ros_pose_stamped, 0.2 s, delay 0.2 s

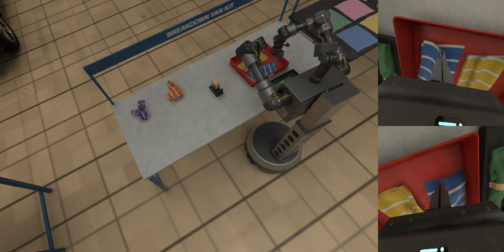R 495 -146 63, -17 0 -98, -98 -1 17, 2. L 493 73 68, -18 -1 -98, 98 1 -18, 1. Base. Camera -370 970 1407, 44 -12 -89, -44 -90 -9
right_pose: {position: {x: 0.4954, y: -0.1455, z: 0.0626}, orientation: {x: 0.707, y: -0.702, z: -0.062, w: 0.061}}
right_gripper: {position: 0.0020}
left_pose: {position: {x: 0.4928, y: 0.0734, z: 0.0678}, orientation: {x: -0.702, y: -0.706, z: 0.065, w: 0.060}}
left_gripper: {position: 0.0010}
base: {forward: 0.0000, left: 0.0000, turn_left: 0.000}

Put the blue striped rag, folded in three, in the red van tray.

right_pose: {position: {x: 0.5132, y: -0.1430, z: 0.0438}, orientation: {x: 0.699, y: -0.702, z: -0.098, w: 0.098}}
right_gripper: {position: 0.0055}
left_pose: {position: {x: 0.5136, y: 0.0755, z: 0.0467}, orientation: {x: -0.702, y: -0.699, z: 0.099, w: 0.097}}
left_gripper: {position: 0.0000}
base: {forward: 0.0000, left: 0.0000, turn_left: -0.001}
